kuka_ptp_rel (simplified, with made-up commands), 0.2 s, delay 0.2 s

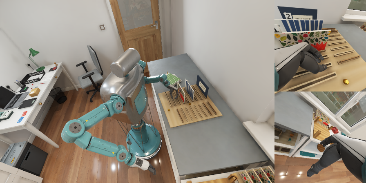R joints 29 121 -63 130 44 -14 60, 323 -467 163, 0 0 -100, 100 0 0, 96, tips 15 -12 123, 21 106 124, 4 106 125. L joints -18 19 10 135 35 -70 58, 362 232 74, 16 -69 -70, -82 -49 29, 18, tips 15 -30 124, 21 -63 125, 4 -64 125. Torso joints 327. Base. Camera 549 -661 1076, -40 61 -68, 91 37 -20

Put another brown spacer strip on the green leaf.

R: PTP_REL {A1 0.05, A2 -0.16, A3 -0.06, A4 -0.04, A5 -0.09, A6 -0.11, A7 0.01}
L: PTP_REL {A1 11.41, A2 -3.93, A3 -14.93, A4 -4.80, A5 -16.29, A6 -11.22, A7 1.29}
